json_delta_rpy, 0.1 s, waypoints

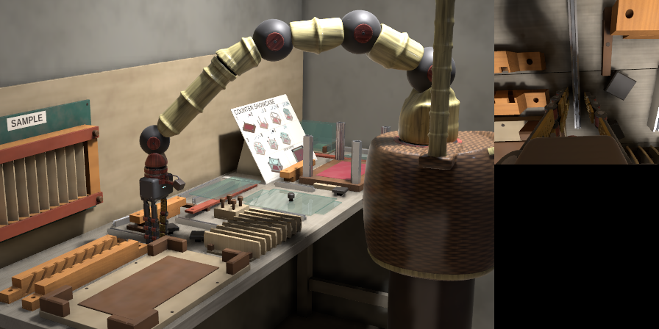R 699 350 871, 0 1 -100, -10 -100 -1, 34. Base. Camera -314 1939 1556, 41 -88 -25, -91 -42 -1

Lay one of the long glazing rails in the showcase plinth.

{"arm": {"position": {"x": 0.2, "y": -0.2, "z": 0.5}, "rotation": {"roll": -0.3, "pitch": -0.3, "yaw": 0.0}, "grip": 0.00}}
